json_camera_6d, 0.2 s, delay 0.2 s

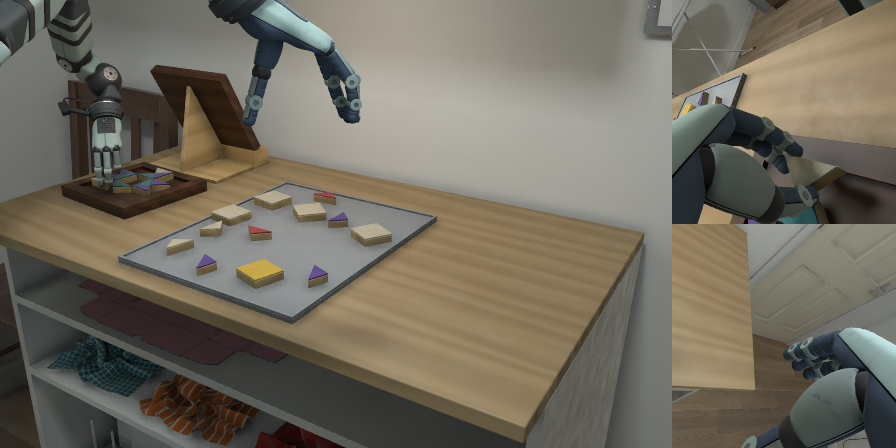R -37 -111 692, 0 92 38, 96 -11 27, 81, tips 13 -10 103, 18 89 104, 3 90 105, -11 90 102. L -461 -93 1388, -2 93 37, -27 -36 89, 22, tips 12 -22 105, 21 -57 106, 5 -55 105, -8 -35 50. Base. Camera 499, 0 -92 -38
{"right": {"position": [-0.037, -0.111, 0.692], "rotation": [-0.290, -0.365, 0.885, 0.957, -0.106, 0.270], "gripper": 0.081, "thumb": [0.013, -0.010, 0.103], "index": [0.018, 0.089, 0.104], "middle": [0.003, 0.090, 0.105], "ring": [-0.011, 0.090, 0.102]}, "left": {"position": [-0.461, -0.093, 1.388], "rotation": [-0.961, 0.087, -0.261, -0.275, -0.362, 0.891], "gripper": 0.022, "thumb": [0.012, -0.022, 0.105], "index": [0.021, -0.057, 0.106], "middle": [0.005, -0.055, 0.105], "ring": [-0.008, -0.035, 0.050]}, "base": [0.000, 0.000, 0.000]}

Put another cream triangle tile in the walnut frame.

{"right": {"position": [-0.038, -0.111, 0.692], "rotation": [-0.289, -0.365, 0.885, 0.957, -0.106, 0.269], "gripper": 0.081, "thumb": [0.013, -0.010, 0.103], "index": [0.018, 0.089, 0.104], "middle": [0.003, 0.090, 0.105], "ring": [-0.011, 0.090, 0.102]}, "left": {"position": [-0.460, -0.084, 1.392], "rotation": [-0.962, 0.083, -0.259, -0.271, -0.358, 0.894], "gripper": 0.007, "thumb": [0.013, -0.028, 0.104], "index": [0.020, -0.053, 0.105], "middle": [0.005, -0.054, 0.105], "ring": [-0.008, -0.034, 0.051]}, "base": [0.000, 0.000, 0.000]}
